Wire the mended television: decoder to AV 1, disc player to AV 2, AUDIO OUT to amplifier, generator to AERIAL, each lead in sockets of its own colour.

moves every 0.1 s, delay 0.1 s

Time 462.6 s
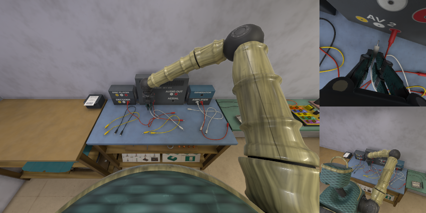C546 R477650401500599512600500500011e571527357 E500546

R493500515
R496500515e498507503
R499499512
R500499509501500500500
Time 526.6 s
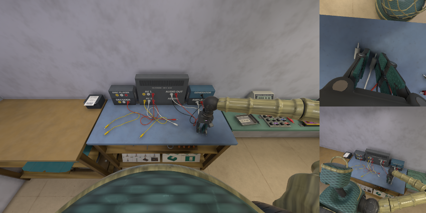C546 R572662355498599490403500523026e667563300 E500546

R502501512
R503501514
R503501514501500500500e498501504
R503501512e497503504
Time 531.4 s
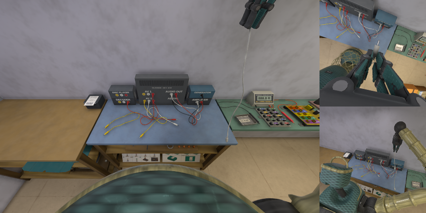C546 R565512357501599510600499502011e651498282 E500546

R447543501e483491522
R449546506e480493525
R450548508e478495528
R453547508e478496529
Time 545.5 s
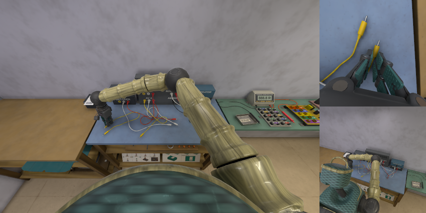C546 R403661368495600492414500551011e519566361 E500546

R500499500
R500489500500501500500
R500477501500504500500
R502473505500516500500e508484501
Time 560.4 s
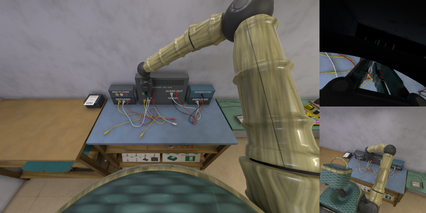C546 R475630410500599511600500500011e560508349 E500546

hold
hold
R500501503501500500515
hold
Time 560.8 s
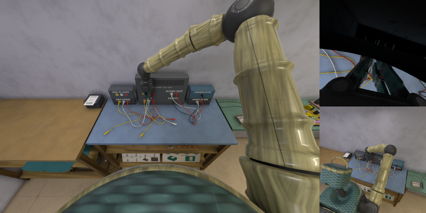C546 R475631410500599512600500500011e560509349 E500546

hold
hold
R500498499
R500490497
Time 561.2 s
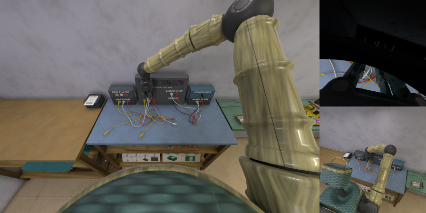C546 R475631411500599513600500500026e560508349 E500546

R498482493500498500500
R488482484500488500500
R476489476499477500500
R468497473499469500500e500509505
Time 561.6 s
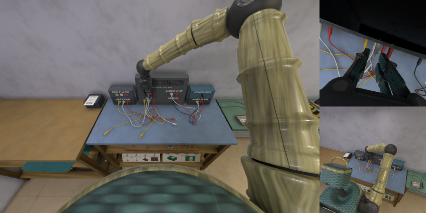C546 R472625406498599513599500512026e560505347 E500546

R464503471499464500500e498515508
R463506471499462500500e494517510
R463508470499463500500e490519511
R463512470500463500500e488521512
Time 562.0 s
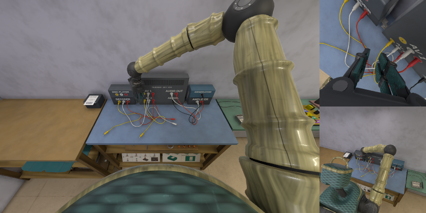C546 R456626394493599509579500561026e558511351 E500546

R463516470500463500500e485524512
R463516471499464501500e482525512
R463517471499464500500e480526511
R464517471500463500500e477527510
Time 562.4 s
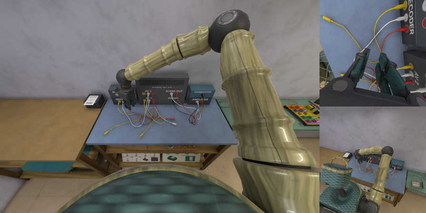C546 R441632381490599504536500593026e550522356 E500546

R464518470500463500500e475528509
R464517471500463500500e473527508
R464517471500464500500e471527506
R464517471500464500500e469527504
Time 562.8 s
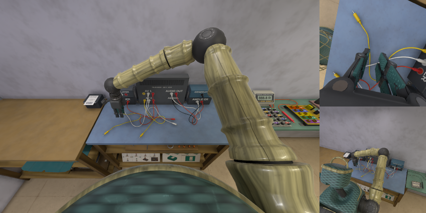C546 R425640368490600498481500598026e538534359 E500546

R465518471500464500500e468528503
R466516472500465500500e468526501
R469515474500468500500e469523499
R476511481500476500500e476517498
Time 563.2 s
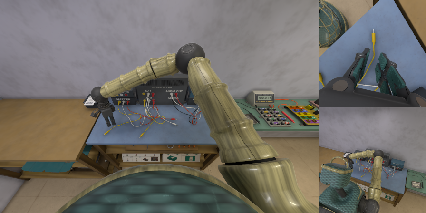C546 R410647356493600493435501576026e524545359 E500546

R484507488500484500500
R493503494500492501500
hold
hold
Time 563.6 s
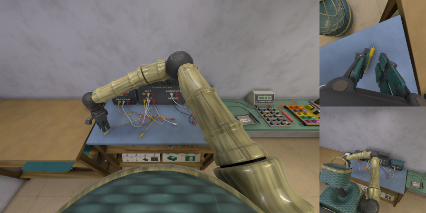C546 R404650351495600492420501561026e519548359 E500546

hold
R504508503
R507516505
R508520504
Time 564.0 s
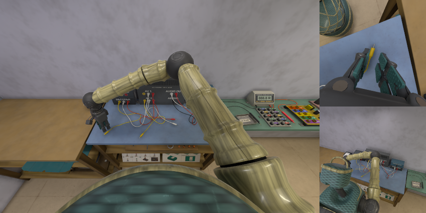C546 R406652353494600492421500561026e520549360 E500546

R506520503e501511502
R502517501e500512502
R500513500e499509501
R500507500e498503500
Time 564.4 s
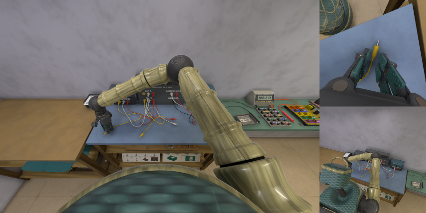C546 R407660353494599492421500561026e520554360 E500546

Re499501500
hold
hold
R500502500500500500490
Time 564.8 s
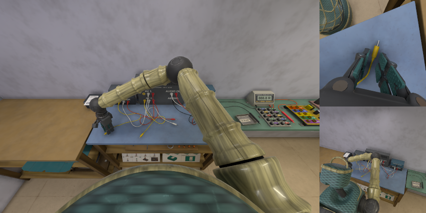C546 R407661354494600492421500561026e520554360 E500546

R500502500500500500490
R500502500499500500490
R500501500499500500484
hold
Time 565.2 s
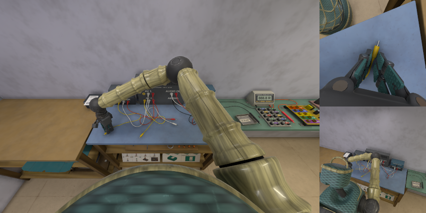C546 R407661354494600492421500561016e520554360 E500546

hold
R501499499
R501489500500501500500
R503476502500503500500e506485499
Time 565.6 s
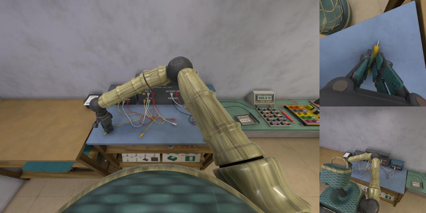C546 R408661353494600492421500561011e520554360 E500546

R511467507500513500500e517478500
R521467513500525500500e526472500
R528471519499533500500e532470500
R532478521499537500500e532470498
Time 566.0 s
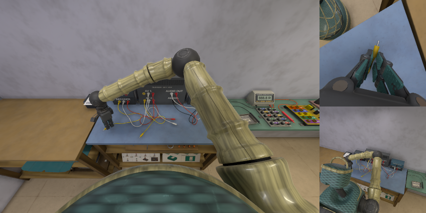C546 R414647357492600494439500579011e530541360 E500546

R532483522500538500500e530470496
R532485521500539500500e528472495
R533485521500539500500
R533485522500539500500
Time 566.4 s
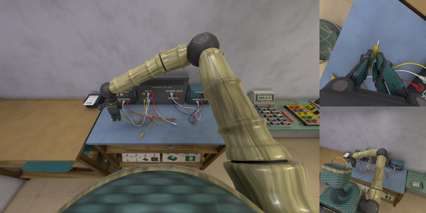C546 R428640367489599499492500600011e543528358 E500546

R532485522500539500500e522471490
R533485522500539500500e520473489
R534485522500539500500e517472488
R533484522500539500500e514471486
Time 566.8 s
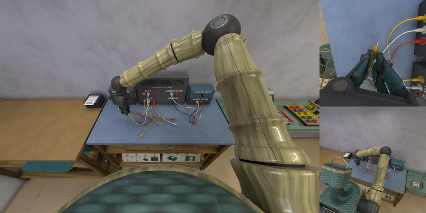C546 R440634375490599505542500591011e550519354 E500546

R532485521500539500500e511473486
R532486521500539500500e509474485
R533486522501539500500e507475485
R533489522501538499500e505478486
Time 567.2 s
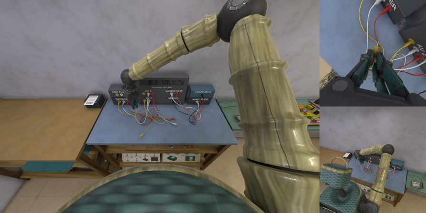C546 R456627386493599510589501546011e556504347 E500546

R529497524500533499500
R523507526500527499500
R513515523500517500500
R504516516
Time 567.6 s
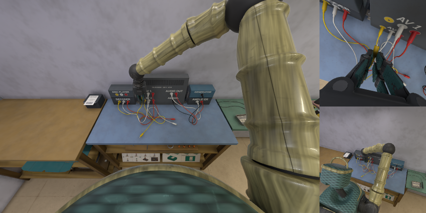C546 R468627396499599512600500502011e556502345 E500546

R501510508
R500503503501500500500e499503502
R499500499e500501501
Re500501501
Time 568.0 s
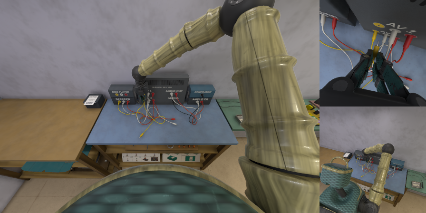C546 R468631400499599512600501500011e555504346 E500546

hold
R499500501
R496499507
R493498513
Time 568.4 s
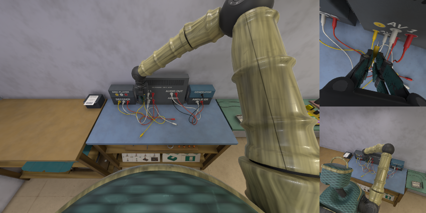C546 R468631400499599513600501500011e554505347 E500546

R494499515
R496499514
R499499512
R500500509501500500500
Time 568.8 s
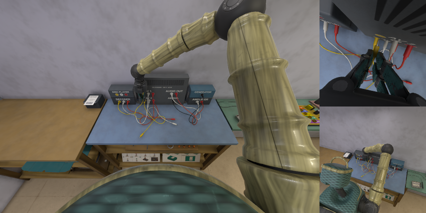C546 R466631405499599512600501500011e553507348 E500546

R500500507e500504502
R500500506e501504502
Re500502501
hold
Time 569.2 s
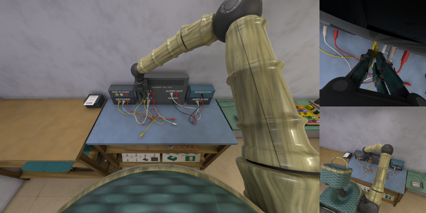C546 R466631409500599513600500500011e553509349 E500546

hold
R499500507502500500500
R500500512
R500500514502499500500
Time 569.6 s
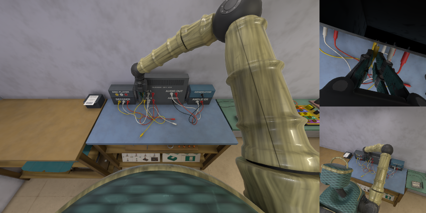C545 R465631410500599513600500500011e552509350 E500546

R500500517503499500500
R500501516e500503502
R500501513
R500501508503500501500
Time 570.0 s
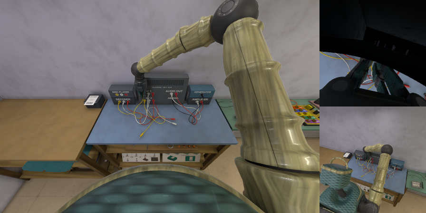C545 R466631412501599512600499500011e552511351 E500546

R500501504501500501500
R500501503
R500501503
hold
